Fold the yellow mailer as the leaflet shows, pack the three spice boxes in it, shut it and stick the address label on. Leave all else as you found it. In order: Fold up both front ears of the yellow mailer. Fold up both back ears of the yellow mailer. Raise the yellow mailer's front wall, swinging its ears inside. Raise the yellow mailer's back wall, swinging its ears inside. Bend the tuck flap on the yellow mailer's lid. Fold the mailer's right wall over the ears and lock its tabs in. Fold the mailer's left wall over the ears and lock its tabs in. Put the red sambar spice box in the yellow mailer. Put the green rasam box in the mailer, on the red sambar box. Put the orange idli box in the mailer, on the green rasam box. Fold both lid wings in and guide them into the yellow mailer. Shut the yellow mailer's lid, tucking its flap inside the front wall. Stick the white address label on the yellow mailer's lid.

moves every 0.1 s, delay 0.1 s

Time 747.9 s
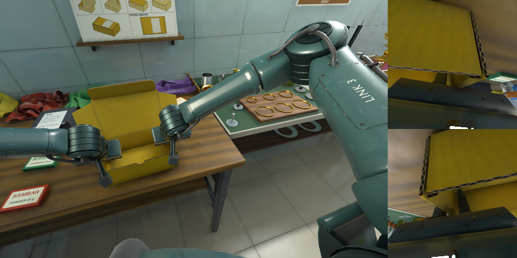C541 R476606357482582554406501466024e552523325 L425609337474583549406490467024e389527267

R504452493494500499500e512471490 L503448494499499495500
R506449494493502499500 L503444493497499494500
R508452495491505500500 L498449490495500493500
R512466499490509502500 L483469482491501494500
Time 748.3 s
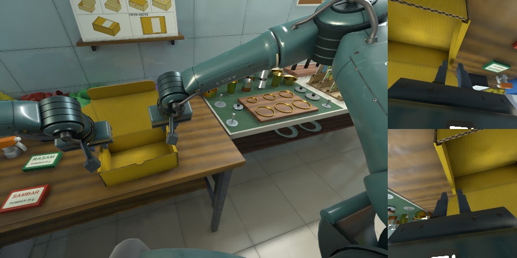C541 R478587355483587547406500467024e557513321 L426590335480586546406496466024e386519260

R516480503489512503526 L467491473488502494540
R517490506488514503500 L458509470486503495540
R517493506489514504500 L455518469486504495540
R518495507489514504500 L455522469486503496540
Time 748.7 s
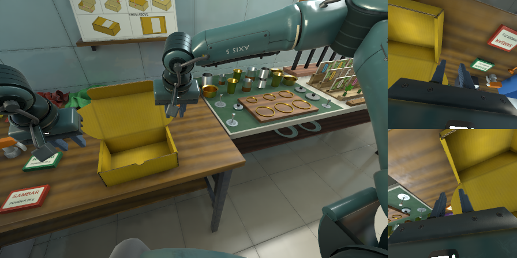C541 R484576355486593535402492483035e564510319 L415583325489594533405499469036e377518247

R518495507489514504500 L455522469486503496540e486513474
R517495507489514504500 L456521470486503496540
R517495506489515504500 L457520471486503497540
R517495506489515504500 L464517475489503498534
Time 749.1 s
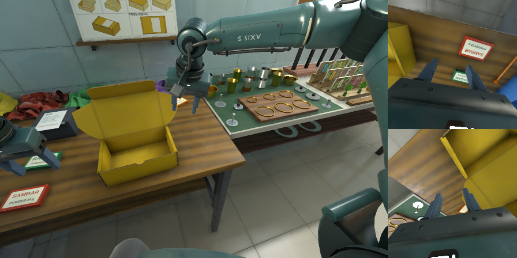C541 R492573358486596523401484506050e569512319 L396592312497599513403500474072e370524236

R517495507489514504500e510502498 L474512482492502498500
R517495507489514504500 L486507490495501499500
R517494507490514504500 L494503496
R514496505491512503500
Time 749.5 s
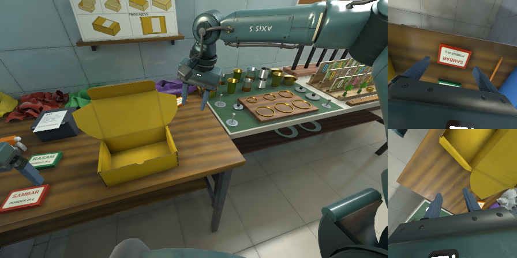C541 R499571360483598510406481529050e574514318 L384598303500600501403500477106e368528231

R510497504493508502500
R505498502497504501500
hold
R500500500500500500500
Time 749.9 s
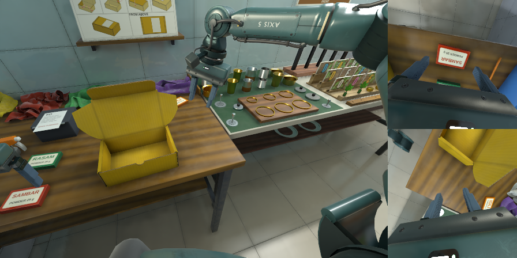C541 R504570362481598502412481543050e576515318 L384598303500600500403500477106e368528231

hold
hold
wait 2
R500499499
hold
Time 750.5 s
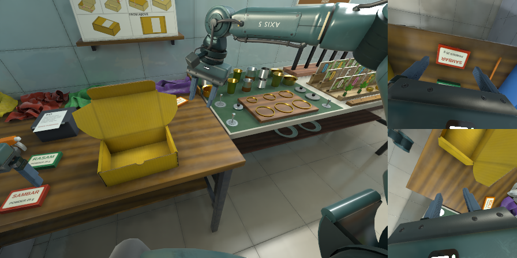C541 R504570362481598502412481543050e576515318 L384598303500600500403500477106e368528231

hold
hold
L500505500
L500511500
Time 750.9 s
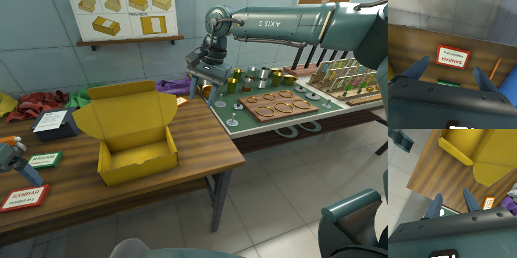C541 R504570362481598502412481543050e576515318 L384598303500600500403500477106e368528231

L500516499
L500519499
L500520499
L500520500
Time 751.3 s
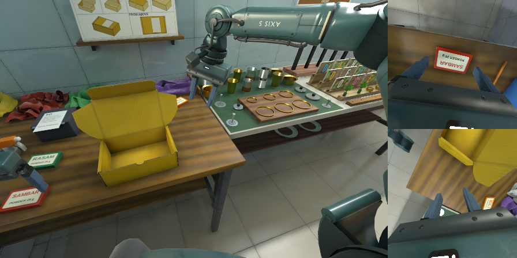C541 R504570362481598502412481543050e576515318 L384605303500600500403500477106e368530232

L500515500
L500510500
hold
hold
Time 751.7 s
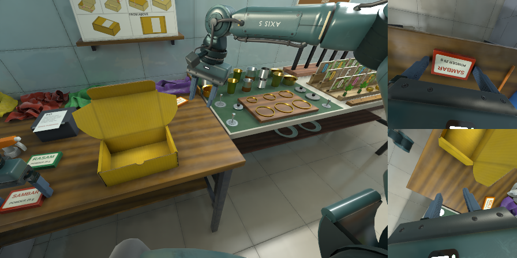C541 R504570362481598502412481543050e576515318 L384611303500600500403500477106e368533233

L501500500500500500497
L500500500500500500496
L500500500
L500500500500500500497
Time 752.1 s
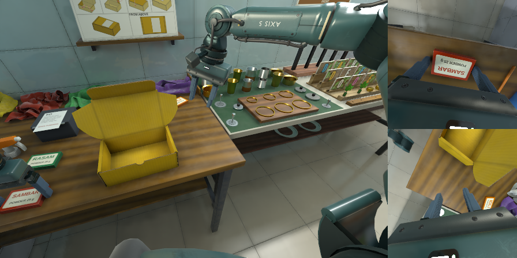C541 R504570362481598502412481543050e576515318 L384611303500600500403500477102e368533233

hold
L500500500500500500497
hold
L500500500500500500497
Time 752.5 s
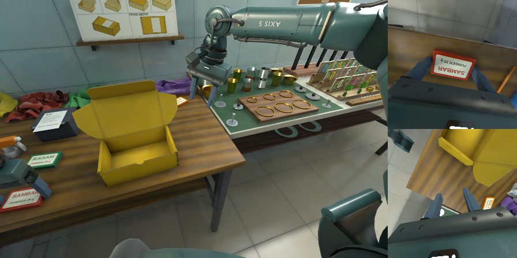C541 R504570362481598502412481543050e576515318 L384611303500600500403500477096e368533233

hold
L500500500500500500497
hold
hold
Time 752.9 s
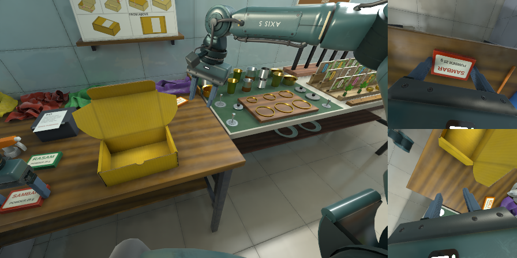C541 R504570362481598502412481543050e576515318 L384611303500600500403500477090e368533233

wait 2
L500488500e501492499
L502475501
L510465506
L519463512500499500500
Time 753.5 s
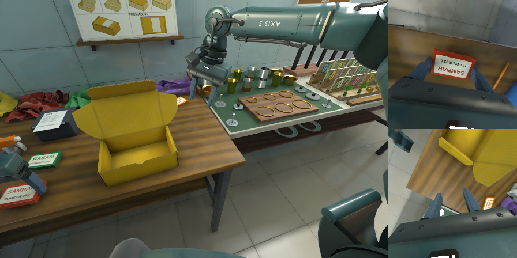C541 R504570362481598502412481543050e576515318 L385604303500600500403500477090e368530233

L531468519500498500500
L539476523
L543482524499498500500e517486533
L544486523500497500500e520485534
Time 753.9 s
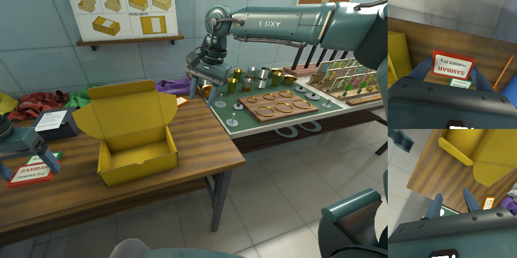C541 R504570362481598502412481543050e576515318 L398591311500600500403500475090e372524240

L547488521500498500500e522487533
L548491520500498499500e523491532
L549494520500498499500e525493532
L548496520500498500500
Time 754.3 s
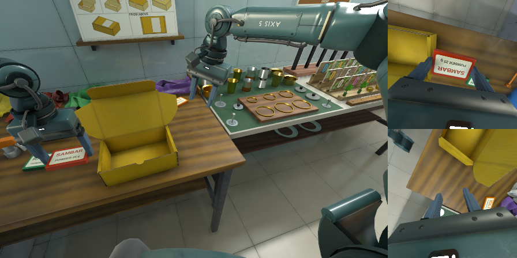C541 R504570362481598502412482543050e576515318 L418587320500600500404500472090e381519254

L548499521500498500500
L548500523501498500500
L548501523501498500500
L546501522501498499500e537501528
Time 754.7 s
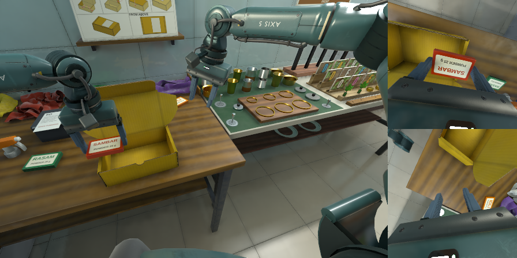C541 R504570362481598502412482543050e576515318 L439586330499600500405499469090e394518268

L538501519500498499500
L528501514
L516501507
hold
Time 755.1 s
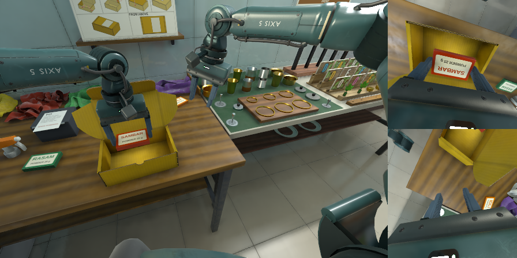C541 R504570362481598502412481543050e576515318 L454587337500600499406500467090e408519278

hold
hold
hold
L499508500
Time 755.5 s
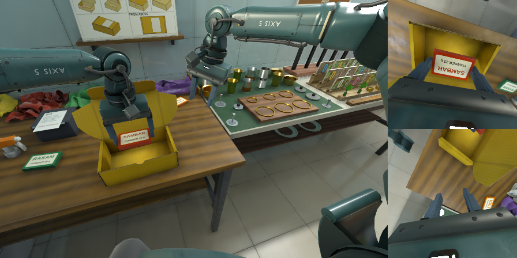C541 R504569362481598502412481543050e576515318 L454587337500600500406500467090e409519279

L499517500
L500528499
L500534499
L500537500
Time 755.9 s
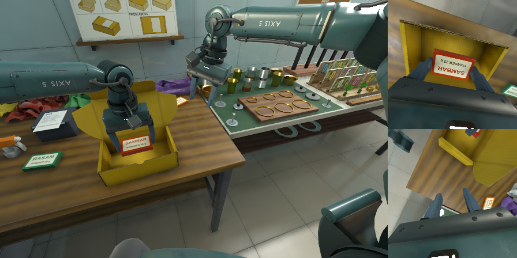C541 R504570362481598502412481543050e576515318 L454595337500600500406500467090e408522280

L500535500
L500526500e503510504
L500517500
L500508500
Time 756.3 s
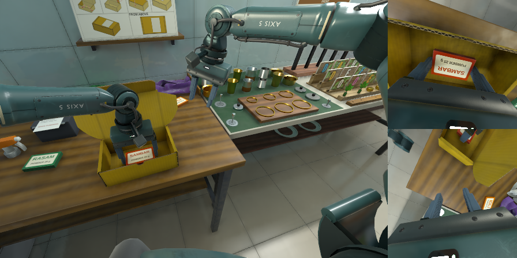C541 R504570362481598502412481543050e576515318 L454608337500600500406500467090e409530282

L500505500500500500515
L500501500
hold
hold
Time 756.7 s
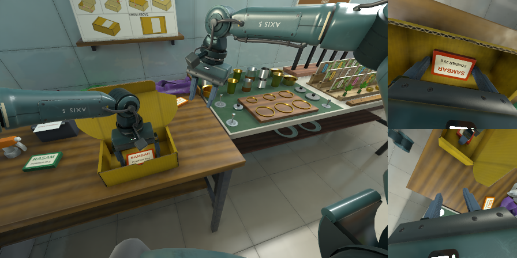C541 R504570362481598502412481543050e576515318 L454610337500600500406500467105e409531282

hold
hold
L500488500
L500474500
L500459500
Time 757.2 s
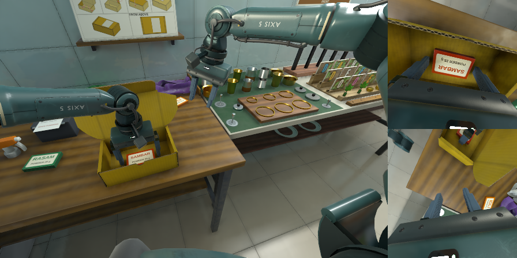C541 R504570362481598502412481543050e576515318 L454607337500600500406500467105e409530282

L497452499500498500500
L489453493500494500500
L480461486500489500500
L471476480500485500500e476481477
